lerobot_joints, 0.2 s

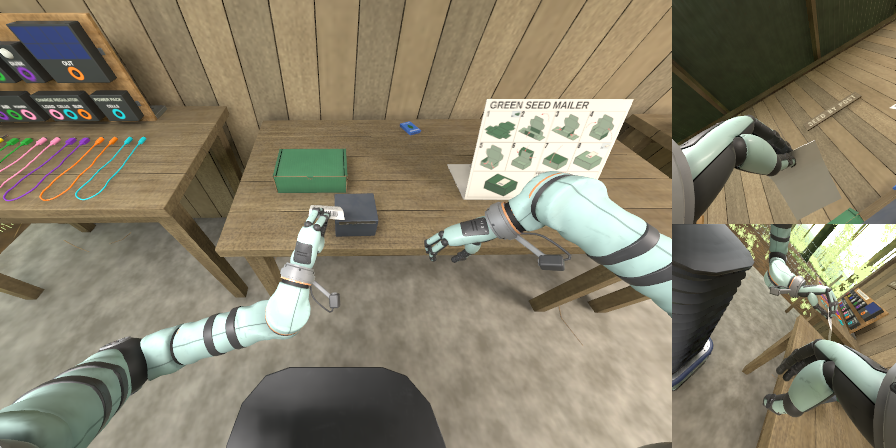R joints 27 70 -15 125 122 -85 -10, 375 -229 144, 1 0 -100, 17 99 0, 30, tips 13 18 104, 18 61 106, 3 61 105. L joints 29 32 -61 122 -59 -70 117, 445 21 187, 92 -32 -24, -26 -1 -97, 0, tips 13 -39 104, 18 -45 105, 4 -46 105. Torso joints 222. Base. Head 0 44. Camera 142 -3 559, 61 0 -79, 0 -100 0
{"right_j1.pos": 27.2, "right_j2.pos": 69.9, "right_j3.pos": -15.1, "right_j4.pos": 124.7, "right_j5.pos": 121.5, "right_j6.pos": -85.5, "right_j7.pos": -9.6, "right_grip.pos": 38, "right_thumb_x.pos": 12.8, "right_thumb_y.pos": 17.9, "right_thumb_z.pos": 104.4, "right_index_x.pos": 17.8, "right_index_y.pos": 60.7, "right_index_z.pos": 105.5, "right_middle_x.pos": 3.5, "right_middle_y.pos": 60.9, "right_middle_z.pos": 105.4, "left_j1.pos": 28.9, "left_j2.pos": 31.9, "left_j3.pos": -61.1, "left_j4.pos": 122.0, "left_j5.pos": -58.7, "left_j6.pos": -69.6, "left_j7.pos": 116.6, "left_grip.pos": 0, "left_thumb_x.pos": 12.6, "left_thumb_y.pos": -38.9, "left_thumb_z.pos": 103.5, "left_index_x.pos": 17.8, "left_index_y.pos": -44.8, "left_index_z.pos": 104.9, "left_middle_x.pos": 3.7, "left_middle_y.pos": -46.2, "left_middle_z.pos": 105.1, "t1.pos": 222.2, "forward.pos": 0.0, "left.pos": 0.0, "turn_left.pos": 0.0, "pan.pos": 0.1, "tilt.pos": 44.1}

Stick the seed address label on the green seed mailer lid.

{"right_j1.pos": 27.4, "right_j2.pos": 69.9, "right_j3.pos": -15.2, "right_j4.pos": 124.7, "right_j5.pos": 121.6, "right_j6.pos": -85.5, "right_j7.pos": -9.5, "right_grip.pos": 38, "right_thumb_x.pos": 12.7, "right_thumb_y.pos": 17.8, "right_thumb_z.pos": 104.7, "right_index_x.pos": 17.8, "right_index_y.pos": 60.5, "right_index_z.pos": 105.8, "right_middle_x.pos": 3.5, "right_middle_y.pos": 61.1, "right_middle_z.pos": 105.4, "left_j1.pos": 28.9, "left_j2.pos": 32.0, "left_j3.pos": -61.1, "left_j4.pos": 122.0, "left_j5.pos": -58.7, "left_j6.pos": -69.6, "left_j7.pos": 116.6, "left_grip.pos": 0, "left_thumb_x.pos": 19.5, "left_thumb_y.pos": -72.5, "left_thumb_z.pos": 81.0, "left_index_x.pos": 15.5, "left_index_y.pos": -19.0, "left_index_z.pos": 88.0, "left_middle_x.pos": 4.3, "left_middle_y.pos": -30.3, "left_middle_z.pos": 95.3, "t1.pos": 222.0, "forward.pos": 43.3, "left.pos": 15.4, "turn_left.pos": 0.1, "pan.pos": 0.1, "tilt.pos": 44.0}
